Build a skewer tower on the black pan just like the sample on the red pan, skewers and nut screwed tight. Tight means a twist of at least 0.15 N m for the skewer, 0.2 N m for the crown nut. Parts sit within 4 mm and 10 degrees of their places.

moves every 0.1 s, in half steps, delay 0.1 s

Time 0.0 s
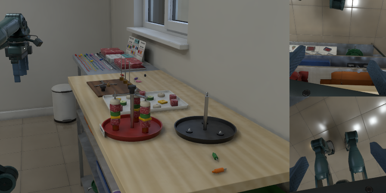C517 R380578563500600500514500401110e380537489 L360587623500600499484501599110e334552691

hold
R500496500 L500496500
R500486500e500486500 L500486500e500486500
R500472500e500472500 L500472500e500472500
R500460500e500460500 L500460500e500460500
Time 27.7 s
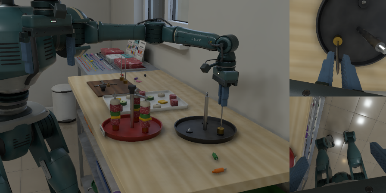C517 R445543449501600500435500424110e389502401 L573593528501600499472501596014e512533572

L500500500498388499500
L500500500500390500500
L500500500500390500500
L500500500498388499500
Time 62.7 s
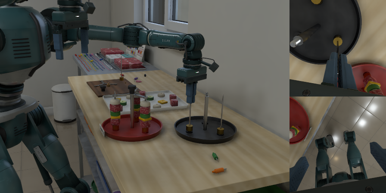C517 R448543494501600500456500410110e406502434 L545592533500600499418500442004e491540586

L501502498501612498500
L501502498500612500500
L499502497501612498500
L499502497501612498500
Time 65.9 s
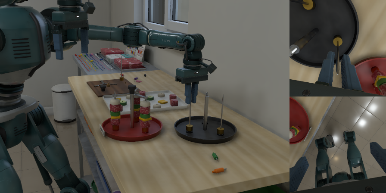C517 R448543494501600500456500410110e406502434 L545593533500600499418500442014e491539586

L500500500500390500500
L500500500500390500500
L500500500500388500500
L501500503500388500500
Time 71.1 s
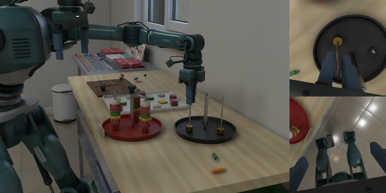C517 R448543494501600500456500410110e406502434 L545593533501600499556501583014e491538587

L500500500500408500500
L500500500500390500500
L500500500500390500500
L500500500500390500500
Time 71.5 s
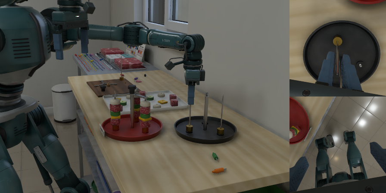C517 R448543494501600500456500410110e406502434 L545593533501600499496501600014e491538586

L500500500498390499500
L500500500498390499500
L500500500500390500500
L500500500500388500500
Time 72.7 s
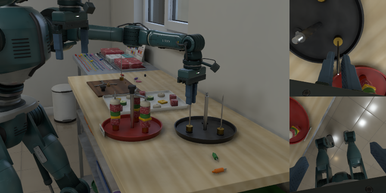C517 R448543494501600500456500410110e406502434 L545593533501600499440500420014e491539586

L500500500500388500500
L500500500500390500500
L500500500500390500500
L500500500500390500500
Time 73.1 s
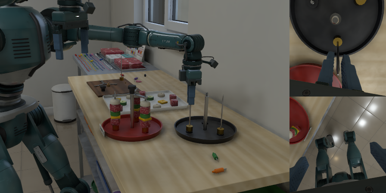C517 R448543494501600500456500410110e406502434 L545593533501600499517499401014e491540586

L500500500500390500500
L500500500498390499500
L500500500498390499500
L500500500499390502500
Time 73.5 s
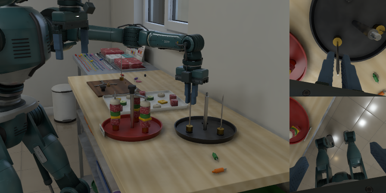C517 R448543494501600500456500410110e406502434 L545593533501600499589498454014e491541587

L500498500499396502500e498512495
L500500500500434500500
L500502500500476500500
hold
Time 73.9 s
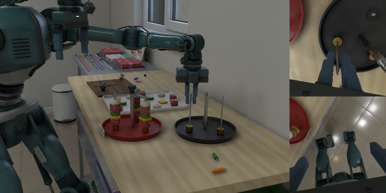C517 R448543494501600500456500410110e406502434 L545593533501600499600499502014e490542586

L500500500500500500486
hold
hold
hold
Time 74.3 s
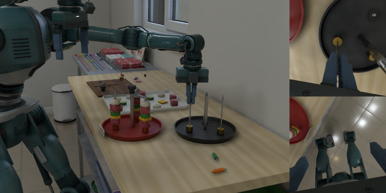C517 R448543494501600500456500410110e406502434 L545593533501600499600499502005e490542586

L500500500500508500500
L500500500500546500500
L500500500501586498500
L500500500501606498500
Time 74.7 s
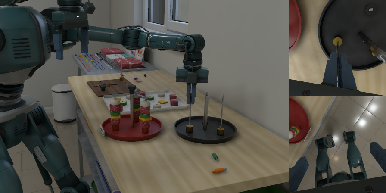C517 R448543494501600500456500410110e406502434 L545593533500600499598499479004e490542586

L500500500501610498500
L500500500501610498500
L500500500501612498500
L500500500501612498500
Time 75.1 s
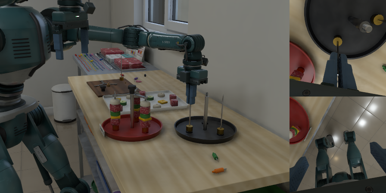C517 R449543494501600500456500410110e406502434 L545593533500600499553499415004e491541586

L500500500501610498500
L500500500500610500500
L500500500500612500500
L500500500501610498500
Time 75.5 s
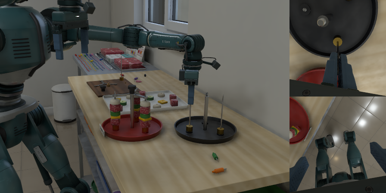C517 R448543494501600500456500410110e406502434 L545593533501600499474499404004e491541586

L500500500500610500500
L500500500500610500500
L500500500501610498500
L500500500501610498500
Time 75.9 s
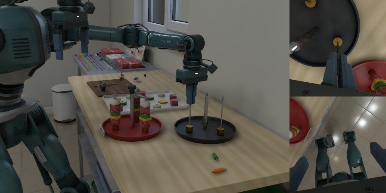C517 R448543494501600500456500410110e406502434 L545593533501600499412500453004e491540586

L500500500503612499500
L500500500503612499500
L502500501501612498500
L502500501501610498500
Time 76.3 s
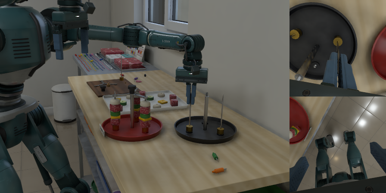C517 R448543494501600500456500410110e406502434 L545593533501600499406501533004e491540586

L500500500501610498500
L500500500501610498500
L502500501501610498500
L502500501501612498500
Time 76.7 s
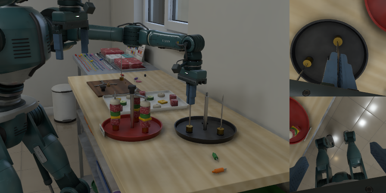C517 R449543494501600500456500410110e406502434 L545594533501600499459501591004e491539586

L500500500501612498500
L500500500501610498500
L500500500500602500510
L500500500500566500500
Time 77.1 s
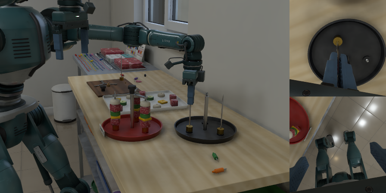C517 R448543494501600500456500410110e406502434 L545594533501600499538501592004e491539587

hold
hold
hold
hold
L500500500500454500500
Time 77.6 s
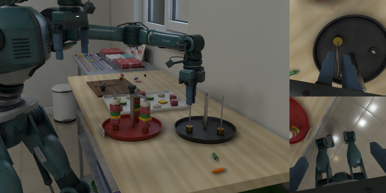C517 R448543494501600500456500410110e406502434 L545594533501600499556501583014e491539586

L500500500500408500500
L500500500500392500500
L500500500500390500500
L500500500500388500500
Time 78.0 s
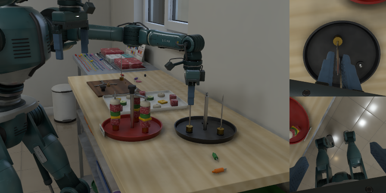C517 R448543494501600500456500410110e406502434 L545593533501600499496501600014e491539586

L500500500498388499500
L500500500498390499500
L500500500500390500500
L500500500499390502500
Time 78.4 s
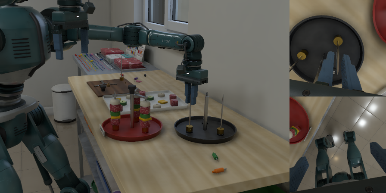C517 R448543494501600500456500410110e406502434 L545593533501600499424501565014e491539587

L500500500498390499500
L500502500498388499500
L500502500500388500500
L500500500500390500500
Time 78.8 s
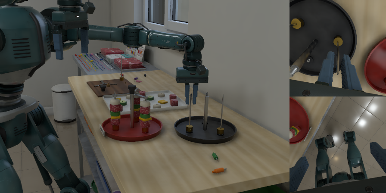C517 R448543494501600500456500410110e406502434 L545594533501600499401501488014e491540587

L500498500500390500500
L500500500498388499500
L500500500498388499500
L500500500500390500500
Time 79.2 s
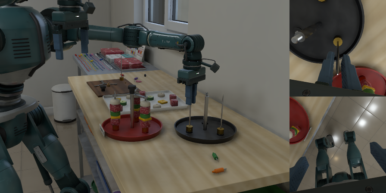C517 R448543494501600500456500410110e406502434 L545594533501600499441500419014e491540586

L500500500499390502500
L500500500498388499500
L500500500500388500500
L500500500500390500500
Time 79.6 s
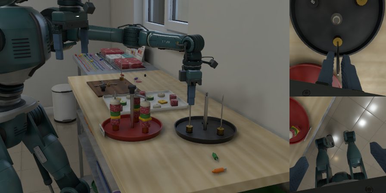C517 R448543494501600500456500410110e406502434 L545594533501600499519499402014e491541586

L500500500500390500500
L500500500498388499500
L500500500498388499500
L500500500499390502500
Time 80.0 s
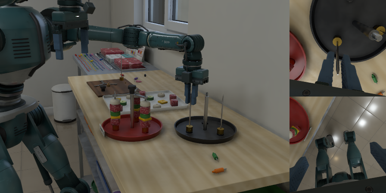C517 R448543494501600500456500410110e406502434 L545594533501600499590498456014e491541587

L500500500499390502500
L500500500500390500500
L499500502500396500500
L500500500500434500500
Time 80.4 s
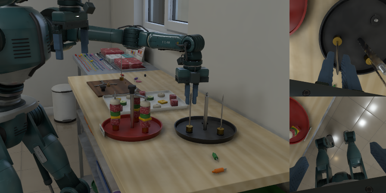C517 R448543494501600500456500410110e406502434 L545593533501600499597499525014e491542586

L500500500500476500500
hold
L500500500500500500486
hold
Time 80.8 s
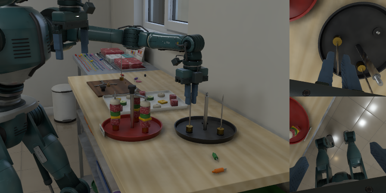C517 R448543494501600500456500410110e406502434 L545594533501600499590499544014e491542586

hold
hold
L500500500500508500500
L500500500500542500500
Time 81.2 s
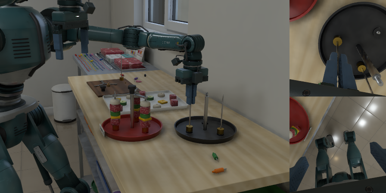C517 R448543494501600500456500410110e406502434 L545594533501600499590500543004e491542586

L500500500500580500500
L500500500501600498500
L500500500501604498500
L500500500500604500500
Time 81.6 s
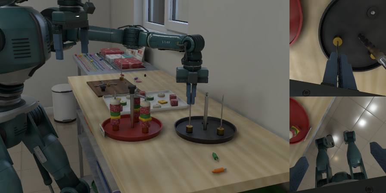C517 R448543494501600500456500410110e406502434 L545594533501600499599499486004e491542586

L500500500501602498500
L500500500501602498500
L500500500501604498500
L500500500501604498500
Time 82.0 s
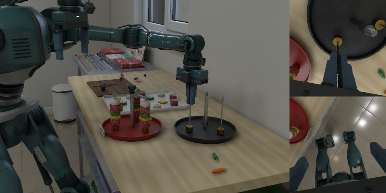C517 R449543494501600500456500410110e406502434 L545594533501600499562499422004e491541586

L500500500501602498500
L500500500501602498500
L500500500500604500500
L500500500500604500500
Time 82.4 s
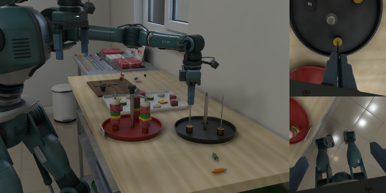C517 R448543494501600500456500410110e406502434 L545594533501600499491499400004e491540586

L500500500501604498500
L500500500500602500500
L500500500500602500500
L500500500501604498500
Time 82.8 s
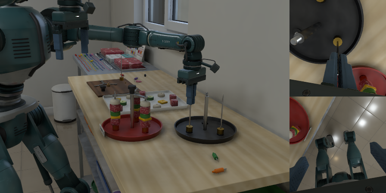C517 R448543494501600500456500410110e406502434 L545594533500600499425500434004e491540586

L500500500501604498500
L499502502503604499500
L500502500503596499510
L500502500500560500500
